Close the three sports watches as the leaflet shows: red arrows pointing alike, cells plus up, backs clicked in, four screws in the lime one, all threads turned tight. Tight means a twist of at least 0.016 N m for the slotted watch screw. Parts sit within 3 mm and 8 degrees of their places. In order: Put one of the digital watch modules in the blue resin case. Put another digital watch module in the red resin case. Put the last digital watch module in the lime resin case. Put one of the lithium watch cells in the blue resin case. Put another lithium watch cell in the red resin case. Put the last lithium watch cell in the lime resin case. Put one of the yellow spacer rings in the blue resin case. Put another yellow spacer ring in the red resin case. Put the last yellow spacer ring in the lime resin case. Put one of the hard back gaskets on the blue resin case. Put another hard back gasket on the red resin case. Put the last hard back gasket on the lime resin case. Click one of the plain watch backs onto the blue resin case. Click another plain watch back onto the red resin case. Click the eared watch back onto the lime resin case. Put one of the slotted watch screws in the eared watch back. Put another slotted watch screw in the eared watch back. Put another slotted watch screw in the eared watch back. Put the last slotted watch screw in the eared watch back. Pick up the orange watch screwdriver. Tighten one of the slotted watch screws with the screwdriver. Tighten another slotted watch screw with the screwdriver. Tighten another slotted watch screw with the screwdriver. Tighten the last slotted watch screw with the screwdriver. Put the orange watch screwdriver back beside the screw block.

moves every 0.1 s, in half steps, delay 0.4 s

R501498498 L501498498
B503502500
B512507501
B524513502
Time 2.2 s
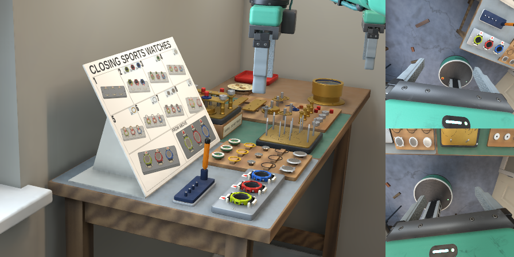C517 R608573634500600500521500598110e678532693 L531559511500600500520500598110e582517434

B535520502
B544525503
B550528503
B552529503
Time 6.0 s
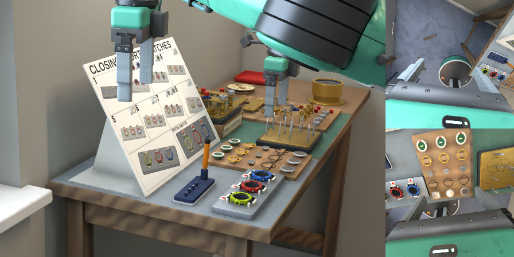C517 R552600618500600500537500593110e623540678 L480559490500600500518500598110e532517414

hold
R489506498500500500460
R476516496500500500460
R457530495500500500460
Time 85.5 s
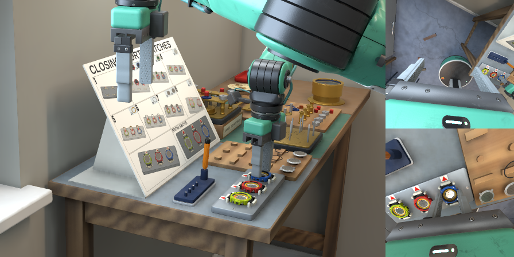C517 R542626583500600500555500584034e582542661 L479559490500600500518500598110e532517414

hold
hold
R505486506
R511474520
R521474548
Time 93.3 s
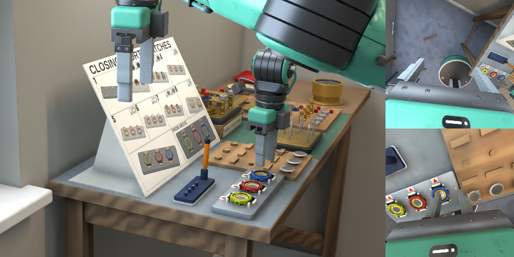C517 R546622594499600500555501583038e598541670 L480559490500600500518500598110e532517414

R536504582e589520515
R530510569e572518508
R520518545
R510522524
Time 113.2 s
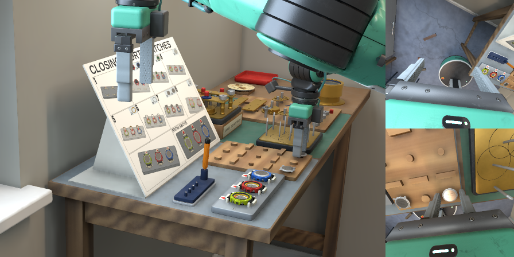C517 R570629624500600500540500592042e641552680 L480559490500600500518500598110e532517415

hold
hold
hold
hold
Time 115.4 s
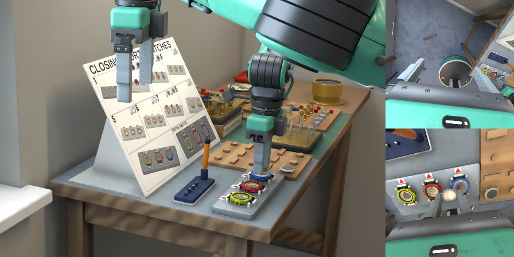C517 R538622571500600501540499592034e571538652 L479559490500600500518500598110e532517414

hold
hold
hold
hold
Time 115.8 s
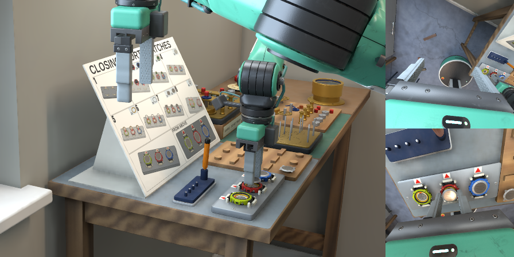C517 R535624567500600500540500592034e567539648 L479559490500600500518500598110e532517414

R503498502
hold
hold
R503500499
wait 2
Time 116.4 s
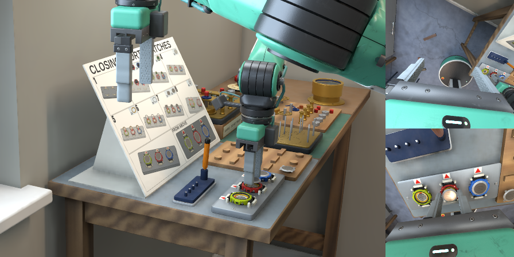C517 R535624567500600500540500592034e567539649 L479559490500600500518500598110e532517414

R503504499
R503508499
R501510498
R500508500
hold
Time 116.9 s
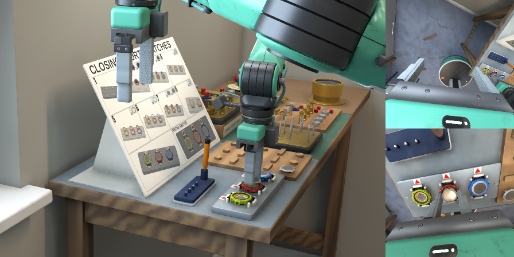C517 R535624567500600500540500592034e567540648 L479559490500600500518500598110e532517414

hold
R503500499500500500508
hold
hold
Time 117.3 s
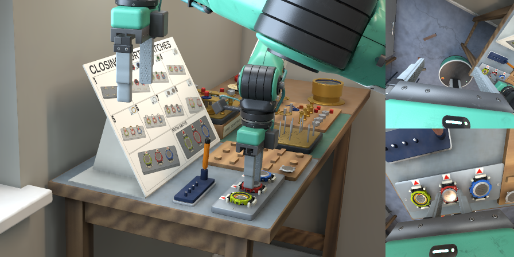C517 R535626567500600500540500592034e567541648 L479559490500600500518500598110e532517414

hold
R503498499
R503492499
R502486501500500500466
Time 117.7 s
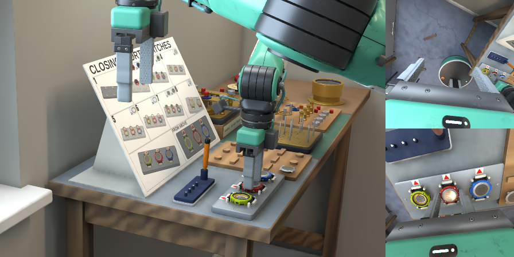C517 R535626567500600500540500592042e567541648 L479559490500600500518500598110e532517414

R502488501
R502494501
hold
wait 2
R503504499
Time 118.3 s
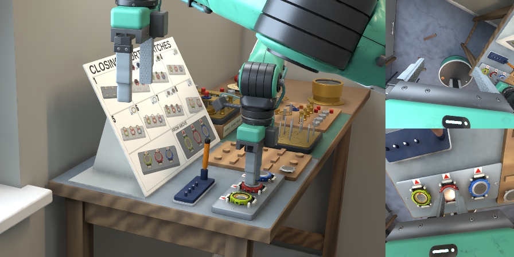C517 R536625567500600500540500592006e567540649 L480559490500600500518500598110e532517414

R503508499
R502510501
R500508500
R500512500
R502518501
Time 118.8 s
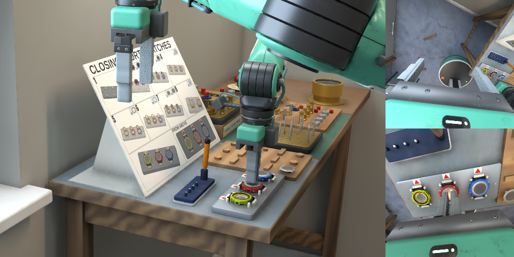C517 R536625567500600500540500592006e567541648 L480559490500600500518500598110e532517414

R502522501
R502524501500500500500
hold
hold
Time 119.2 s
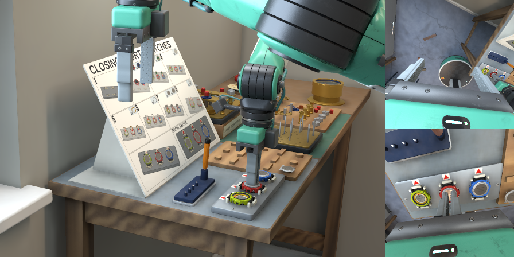C517 R535626567500600500540500592006e567541648 L480559490500600500518500598110e532517414

R502510501
R503494502
R509482511
R520474524499500502536
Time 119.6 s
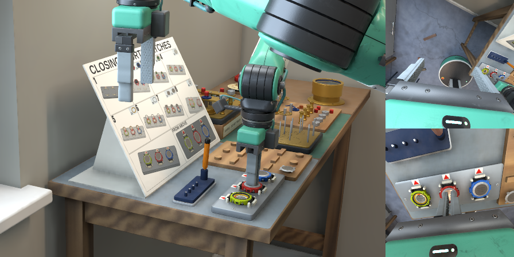C517 R535626567500600500540500592006e567541648 L480559490500600500518500598110e532517415

R542478548e551486542
R558490571e574492558
R566496584
R570500586
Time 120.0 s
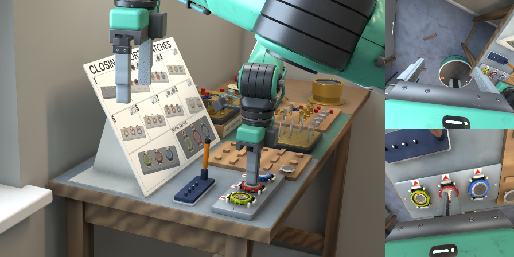C517 R537623570500600500540500592016e570540651 L479559490500600500518500598110e532517414

R564502580
R557508568
R539516546
R520522524e523510509
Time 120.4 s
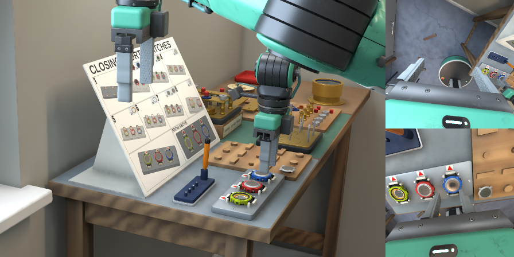C517 R548622584499600500540501592042e590540666 L480559490500600500518500598110e532517414

R507516507
R502506501
hold
hold
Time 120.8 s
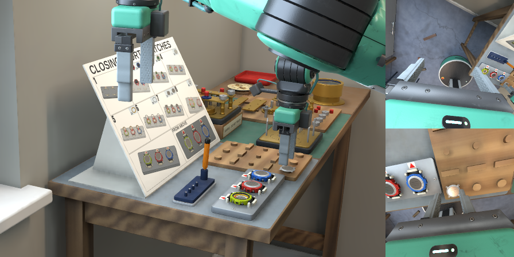C517 R558625597499600499540501592042e605543673 L480559490500600500518500598110e532517414

hold
hold
hold
R499498497
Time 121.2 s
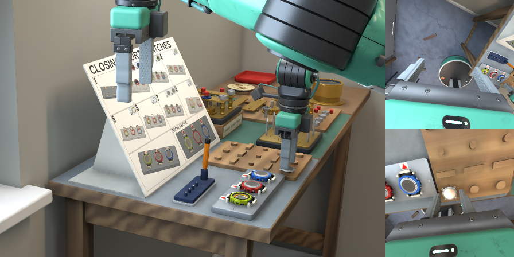C517 R559626598500600500540500592042e605544673 L480559490500600500518500598110e532517414

hold
hold
hold
R503504499
R503510499
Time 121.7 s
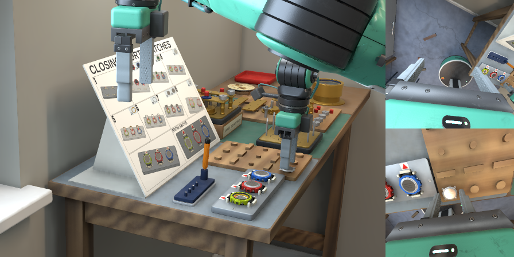C517 R558626597500600500540500592042e604543673 L480559490500600500518500598110e532517414

R503512499
R503508499
hold
hold
R501500498500500500490
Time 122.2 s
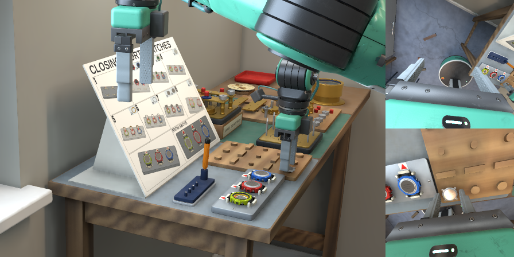C517 R559628597500600500540500592042e604544673 L480559490500600500518500598110e532517414

hold
hold
hold
hold
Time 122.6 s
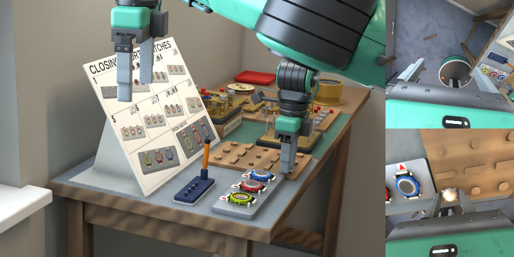C517 R559629597500600500540500592034e604545673 L480559490500600500518500598110e532517414

hold
R498482496
R493466488
R479464464
R462472438e414472459
R449484422
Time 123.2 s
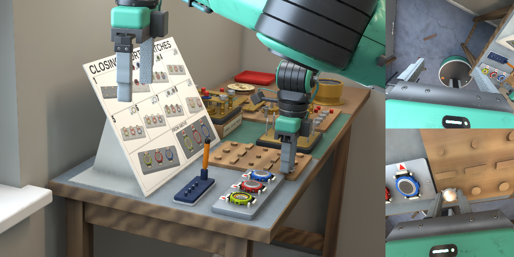C517 R558627597500600500540500592034e604544673 L480559490500600500518500598110e532517414

R445494414
R444498411500500500500
R444498411e402494423
R446498412e414496424
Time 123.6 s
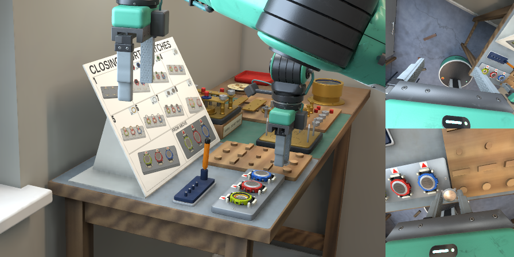C517 R551622586500600500540500592034e589539665 L479559490500600500518500598110e532517414

R447498415e422502420
R451500423e435506429
R459504433e449508441
R471508454
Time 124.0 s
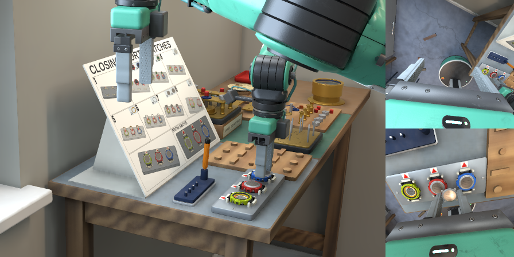C517 R539622567500600500540500592034e568538649 L479559490500600500518500598110e532517414

R484510474
R493508488
hold
hold
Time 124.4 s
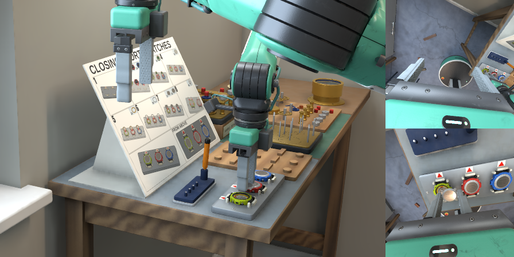C517 R529623551500600500540499592034e557539636 L479559490500600500518500598110e532517414

hold
hold
hold
R503498502
R505498503
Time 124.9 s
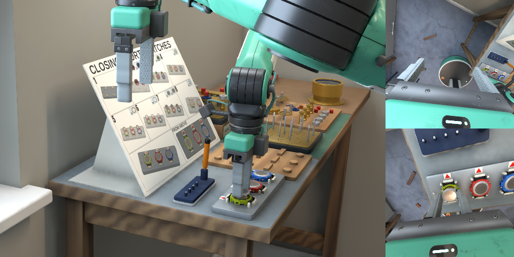C517 R528624551500600500540500592034e555540634 L479559490500600500518500598110e532517414

hold
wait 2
R500504500
R499510502500498500500
R502512501
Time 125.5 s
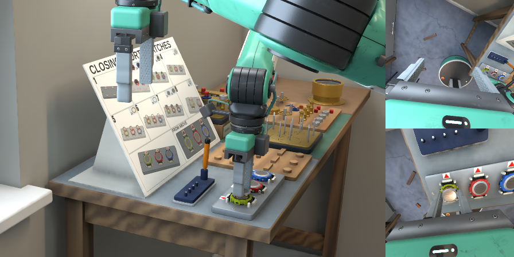C517 R529624551500600500540500592034e556540634 L479559490500600500518500598110e532517414

R503508499
hold
hold
R502500501500500500508
hold
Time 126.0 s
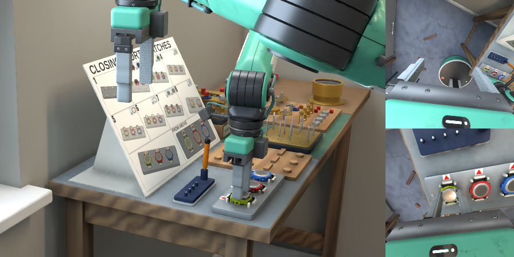C517 R528626551500600500539500592034e555541634 L479559490500600500518500598110e532517414

hold
hold
R502496501
R503488499
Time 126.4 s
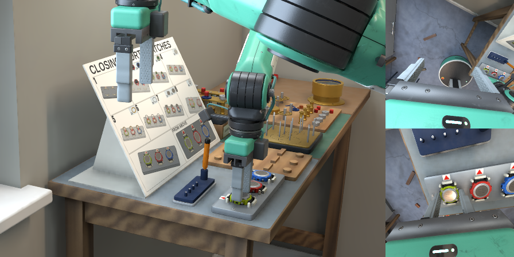C517 R528626551500600500539500592042e555541634 L479559490500600500518500598110e532517414

R503484499500500500466
R502490501
hold
hold
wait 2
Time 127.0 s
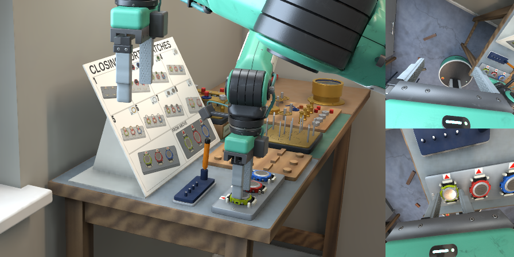C517 R528624551500600500539500592019e556540634 L479559490500600500518500598110e532517414

R502504501
R502508501
R503510499
R503510499
R503512499
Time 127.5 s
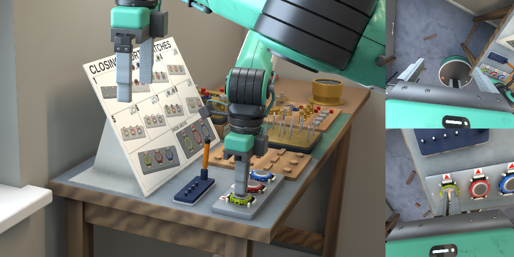C517 R528625551500600500539500592006e556541634 L479559490500600500518500598110e532517414

R502516501
R502522501
R503524499
hold
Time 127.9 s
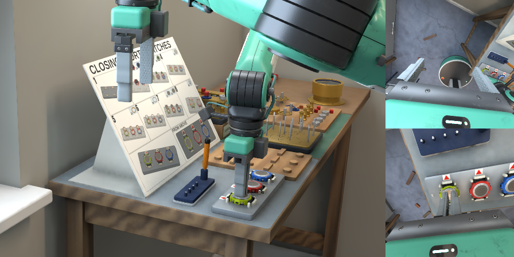C517 R528626551500600500539500592006e555541634 L480559490500600500518500598110e532517414

hold
hold
hold
R503508499
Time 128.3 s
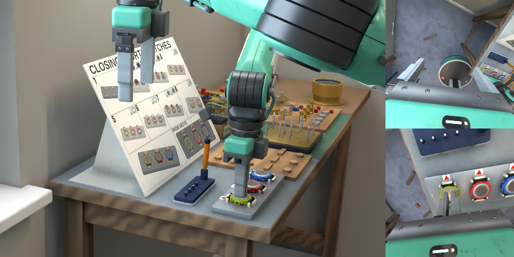C517 R528626551500600500539500592006e555542634 L480559490500600500518500598110e532517414

R502494501500502500500
R494482501500512500500
R485472504500526500500
R470476509499546502500e501486498
R456488511499566502500e497490493
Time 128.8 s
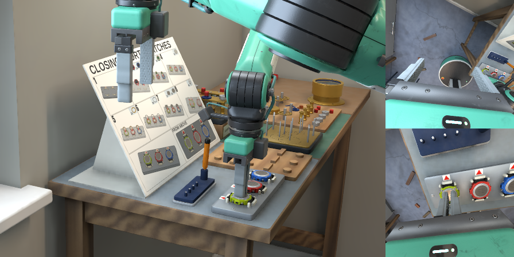C517 R528626551500600501539499592006e555542634 L479559490500600500518500598110e532517414

R448494513500574500500
R446496512500576500500
R448498513499578502500
R449498514501578503500
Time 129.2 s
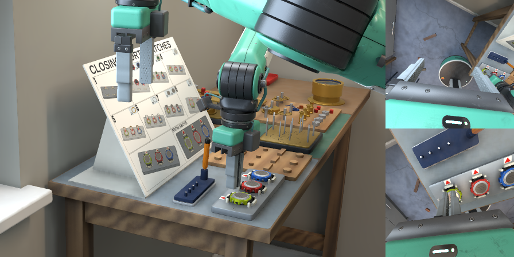C517 R520622553500600500572500569006e556539634 L480559490500600500518500598110e533517414

R452496513500574500500
R456498511500568500500e490500483
R464498510501552503500
R476498507501536503500
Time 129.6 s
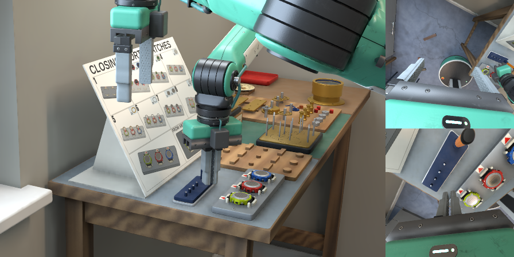C517 R510621555500600500597500525006e554540632 L479559490500600500518500598110e532517414

R489498505500518500500
R499498502500506500500
hold
hold
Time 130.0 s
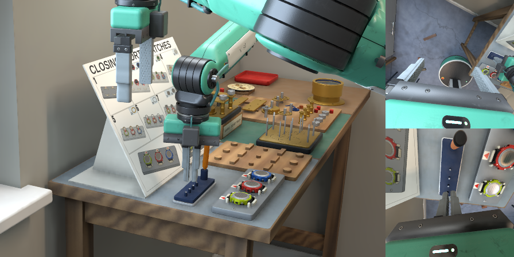C517 R501621557500600501599500485006e553539629 L479559490500600500518500598110e532517414

R501510496
R501522491
R503528492
R502524497
